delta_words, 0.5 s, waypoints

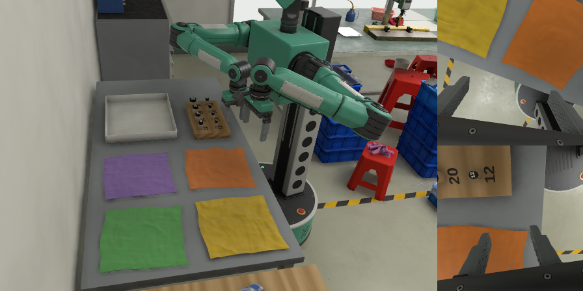R 117 810 1380, -1 100 0, 94 1 35, 54. L 164 682 1098, -1 100 1, -42 -1 91, 110. Base. Camera 938, 4 57 82, 100 -6 0

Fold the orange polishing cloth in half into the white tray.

R left 1 away 1 tipaway 0 L left 1 away 1 B565594407
